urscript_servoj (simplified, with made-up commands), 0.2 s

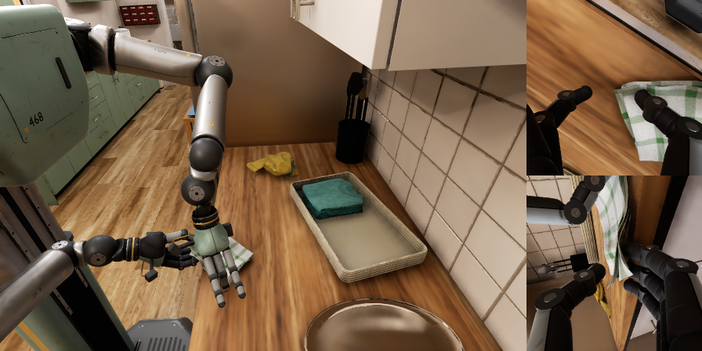R joints -4 21 -90 101 73 -10 -171, 330 20 938, 92 26 -30, -29 -8 -96, 19, tips 0 -19 146, 23 18 147, 0 18 147, -23 17 147. L joints 76 11 -111 102 -49 -25 107, 408 -88 940, 12 -31 -94, -38 86 -33, 46, tips 0 32 144, 23 -101 130, 0 -32 147, -23 -100 132. Torso joints 916. Base. Camera 524 -529 1524, 0 84 -55, 100 -3 -4
right: servoj([-0.0666, 0.3750, -1.5785, 1.7636, 1.2702, -0.1815, -2.9767])
right: rq_move(217)
right: set_thumb([0.000, -0.019, 0.146])
right: set_index([0.023, 0.018, 0.147])
right: set_middle([0.000, 0.018, 0.147])
right: set_ring([-0.023, 0.017, 0.147])
left: servoj([1.3189, 0.1922, -1.9403, 1.7788, -0.8601, -0.4367, 1.8589])
left: rq_move(162)
left: set_thumb([0.000, 0.032, 0.144])
left: set_index([0.023, -0.101, 0.130])
left: set_middle([0.000, -0.032, 0.147])
left: set_ring([-0.023, -0.100, 0.132])
set_torso([0.916])
set_base([0.000, 0.000, 0.0000])

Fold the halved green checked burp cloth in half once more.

right: servoj([-0.0499, 0.4050, -1.5885, 1.8041, 1.2379, -0.2036, -2.9864])
right: rq_move(194)
right: set_thumb([0.000, -0.025, 0.145])
right: set_index([0.023, 0.022, 0.147])
right: set_middle([0.000, 0.023, 0.146])
right: set_ring([-0.023, 0.022, 0.146])
left: servoj([1.3171, 0.1949, -1.9413, 1.7805, -0.8551, -0.4395, 1.8549])
left: rq_move(161)
left: set_index([0.023, -0.102, 0.129])
left: set_ring([-0.023, -0.103, 0.128])
set_base([0.000, 0.000, -0.0002])
